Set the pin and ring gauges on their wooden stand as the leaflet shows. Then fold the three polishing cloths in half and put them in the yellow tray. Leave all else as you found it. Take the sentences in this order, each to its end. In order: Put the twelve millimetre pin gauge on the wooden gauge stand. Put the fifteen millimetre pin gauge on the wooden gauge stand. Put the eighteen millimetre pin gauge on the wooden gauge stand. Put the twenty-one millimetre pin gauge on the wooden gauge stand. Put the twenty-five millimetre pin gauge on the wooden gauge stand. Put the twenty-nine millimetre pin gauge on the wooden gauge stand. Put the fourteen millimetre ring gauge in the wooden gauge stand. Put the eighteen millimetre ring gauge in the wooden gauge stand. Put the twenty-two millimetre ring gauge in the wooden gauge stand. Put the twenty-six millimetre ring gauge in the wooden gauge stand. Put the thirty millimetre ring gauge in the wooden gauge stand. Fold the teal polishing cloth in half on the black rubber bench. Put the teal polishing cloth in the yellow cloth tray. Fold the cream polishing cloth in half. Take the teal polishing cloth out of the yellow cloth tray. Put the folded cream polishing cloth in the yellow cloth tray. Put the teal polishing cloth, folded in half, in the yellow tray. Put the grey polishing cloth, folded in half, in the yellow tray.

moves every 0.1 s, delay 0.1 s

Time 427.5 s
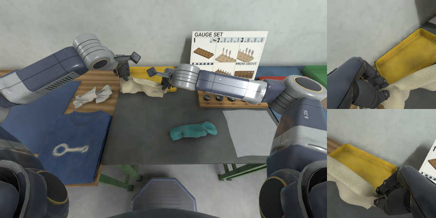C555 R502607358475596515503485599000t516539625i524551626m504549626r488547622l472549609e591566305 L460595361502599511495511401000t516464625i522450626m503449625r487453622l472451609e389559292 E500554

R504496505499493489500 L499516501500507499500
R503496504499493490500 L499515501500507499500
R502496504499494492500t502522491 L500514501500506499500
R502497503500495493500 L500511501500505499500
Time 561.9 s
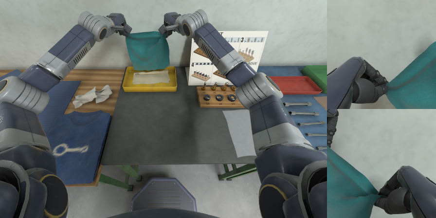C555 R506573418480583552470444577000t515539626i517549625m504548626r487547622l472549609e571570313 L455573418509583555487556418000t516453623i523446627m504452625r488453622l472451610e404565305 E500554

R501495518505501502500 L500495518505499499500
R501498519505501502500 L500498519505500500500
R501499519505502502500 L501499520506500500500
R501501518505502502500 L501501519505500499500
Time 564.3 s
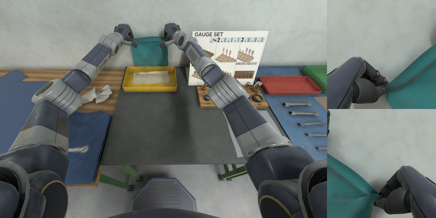C555 R506590439477573564476432569000t515538626i517549625m504547626r487547622l472549609e550574314 L455590439511573567488568428000t516453623i523446627m504452625r488453622l472451610e421574312 E500554

hold
hold
hold
hold
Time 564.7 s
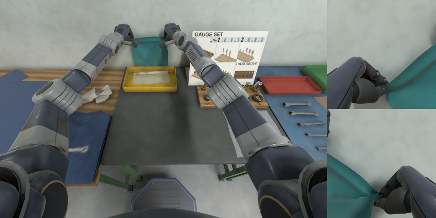C555 R506590439477573564476432569000t515538626i517549625m504547626r487547622l472549609e550574314 L455590439511573567488568428000t516453623i523446627m504452625r488453622l472451610e421574312 E500554

hold
hold
hold
hold
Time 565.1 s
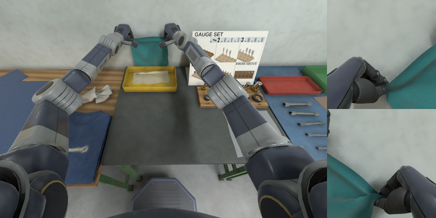C555 R506590439477573564476432569000t515538626i517549625m504547626r487547622l472549609e550574314 L455590439511573567488568428000t516453623i523446627m504452625r488453622l472451610e421574312 E500554

hold
hold
hold
hold
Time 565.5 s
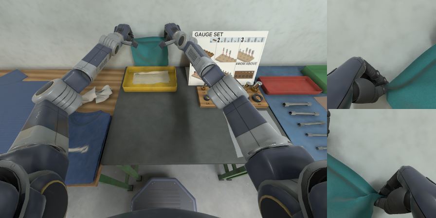C555 R506590439477573564476432569000t515538626i517549625m504547626r487547622l472549609e550574314 L455590439511573567488568428000t516453623i523446627m504452625r488453622l472451610e421574312 E500554

hold
hold
hold
hold
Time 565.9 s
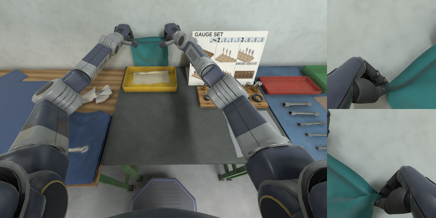C555 R506590439477573564476432569000t515538626i517549625m504547626r487547622l472549609e550574314 L455590439511573567488568428000t516453623i523446627m504452625r488453622l472451610e421574312 E500554

hold
hold
hold
hold
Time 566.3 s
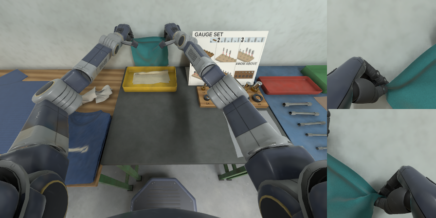C555 R506590439477573564476432569000t515538626i517549625m504547626r487547622l472549609e550574314 L455590439511573567488568428000t516453623i523446627m504452625r488453622l472451610e421574312 E500554

hold
hold
hold
hold
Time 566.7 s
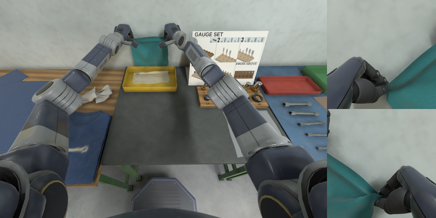C555 R506590439477573564476432569000t515538626i517549625m504547626r487547622l472549609e550574314 L455590439511573567488568428000t516453623i523446627m504452625r488453622l472451610e421574312 E500554

hold
hold
hold
hold
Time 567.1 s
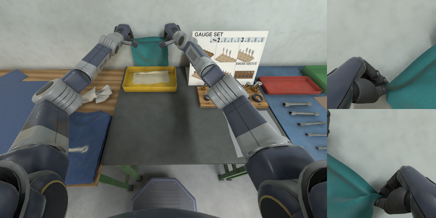C555 R506590439477573564476432569000t515538626i517549625m504547626r487547622l472549609e550574314 L455590439511573567488568428000t516453623i523446627m504452625r488453622l472451610e421574312 E500554

hold
hold
hold
hold
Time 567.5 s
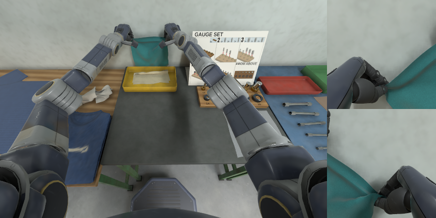C555 R506590439477573564476432569000t515538626i517549625m504547626r487547622l472549609e550574314 L455590439511573567488568428000t516453623i523446627m504452625r488453622l472451610e421574312 E500554

hold
hold
hold
hold
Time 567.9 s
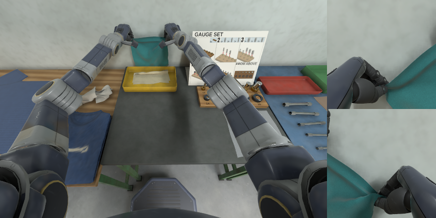C555 R506590439477573564476432569000t515538626i517549625m504547626r487547622l472549609e550574314 L455590439511573567488568428000t516453623i523446627m504452625r488453622l472451610e421574312 E500554

hold
hold
hold
hold
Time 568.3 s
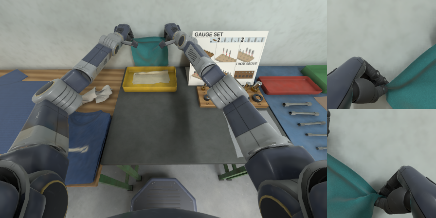C555 R506590439477573564476432569000t515538626i517549625m504547626r487547622l472549609e550574314 L455590439511573567488568428000t516453623i523446627m504452625r488453622l472451610e421574312 E500554

hold
hold
hold
hold
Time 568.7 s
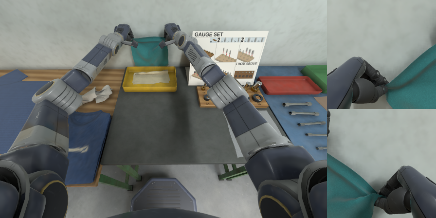C555 R506590439477573564476432569000t515538626i517549625m504547626r487547622l472549609e550574314 L455590439511573567488568428000t516453623i523446627m504452625r488453622l472451610e421574312 E500554

hold
hold
hold
hold
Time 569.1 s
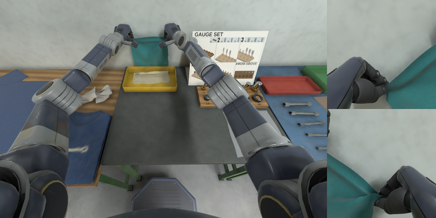C555 R506590439477573564476432569000t515538626i517549625m504547626r487547622l472549609e550574314 L455590439511573567488568428000t516453623i523446627m504452625r488453622l472451610e421574312 E500554

hold
hold
hold
hold
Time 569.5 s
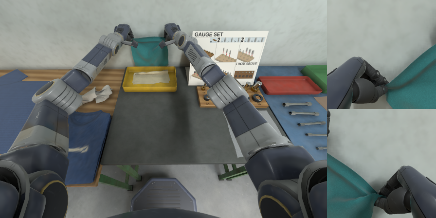C555 R506590439477573564476432569000t515538626i517549625m504547626r487547622l472549609e550574314 L455590439511573567488568428000t516453623i523446627m504452625r488453622l472451610e421574312 E500554

hold
hold
hold
hold
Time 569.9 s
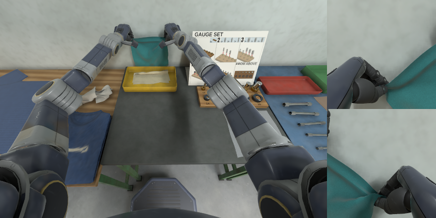C555 R506590439477573564476432569000t515539626i517549625m504547626r487547622l472549609e550574314 L455590439511573567488568428000t516453623i523446627m504452625r488453622l472451610e421574312 E500554

hold
hold
hold
hold
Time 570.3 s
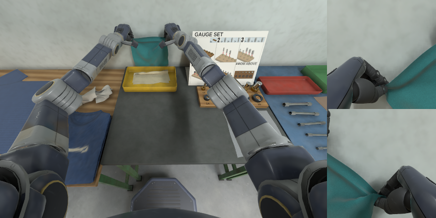C555 R506590439477573564476432569000t515539626i517549625m504547626r487547622l472549609e550574314 L455590439511573567488568428000t516453623i523446627m504452625r488453622l472451610e421574312 E500554

hold
hold
hold
hold
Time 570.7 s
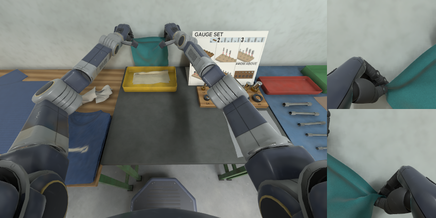C555 R506590439477573564476432569000t515539626i517549625m504547626r487547622l472549609e550574314 L455590439511573567488568428000t516453623i523446627m504452625r488453622l472451610e421574312 E500554

hold
hold
hold
hold
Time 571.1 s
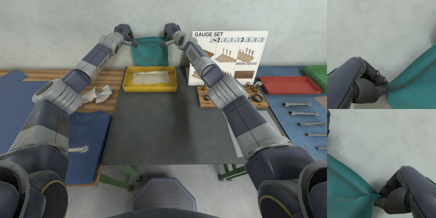C555 R506590439477573564476432569000t515539626i517549625m504547626r487547622l472549609e550574314 L455590439511573567488568428000t516453623i523446627m504452625r488453622l472451610e421574312 E500554

hold
hold
R501499493 L501499494
R501500490499500500500 L501500491499500500500
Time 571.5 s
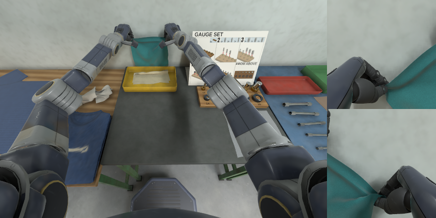C555 R506590439477573564476432569000t515539626i517549625m504547626r487547622l472549609e550574314 L455590439511573567488568428000t516453623i523446627m504452625r488453622l472451610e421574312 E500554

R501501487498499499500e516502499 L501502488497500500500
R501502484497499499500e519502499 L501501486497500500500
R501504483496499499500 L501502485497500501500
R501505482496498499500 L501503484496500501500
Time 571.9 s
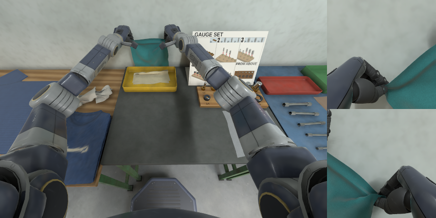C555 R506591435478575562475434571000t515539626i517549625m504547626r487547622l472549609e557575314 L455591435511575565488566426000t516453623i523446627m504452625r488453622l472451610e417576310 E500554

R501505482496498498500 L501503485496500501500
R501506483496498498500 L501504485496500500500
R500506484496497498500 L501505485496500500500
R500506485496497498500 L500505485495500501500
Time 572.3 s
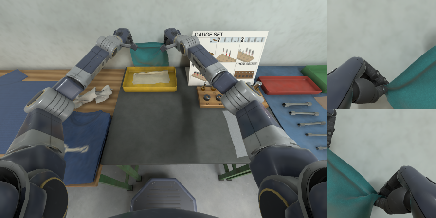C555 R506594429478579557471439574000t515539626i517549625m504547626r487547622l472549609e563578312 L455593429510579560488561422000t516453623i523446627m504452625r488453622l472451610e413578307 E500554

R500506485495497498500 L501505486495500501500
R501506485495497498500 L501506486496500501500e493497497
R501506485496497498500 L501507486495500501500e494497497
R500507486496497498500 L500505487495500501500
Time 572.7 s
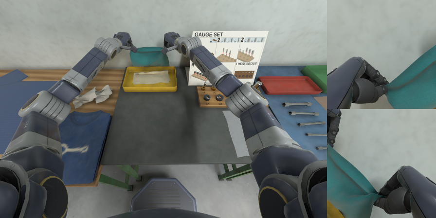C555 R506597423478584550466445576000t515539626i517549625m504547625r487547622l472549609e567580311 L455596423508583555487556418000t516453623i523446627m504452625r488453622l472451610e410579305 E500554

R500508487496497498500 L500506487496501500500
R500508487496496498500 L500507487496501500500
R501508487496496498500 L500507487495500501500
R501508487496496498500 L501507487495500501500
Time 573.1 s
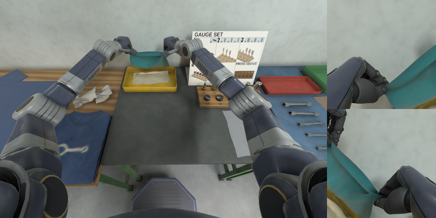C555 R505601417478587544461451578000t515539626i517549625m504547625r487547622l472549609e570582310 L455599418508587549486550414000t516453623i523446627m504452625r488453622l472451610e407580303 E500554

R501508488496496498500 L501508487496500501500
R501508488496497498500 L500508488496500501500
R500508488496497498500 L500508488496500500500
R500508489496496498500 L501508488496500500500
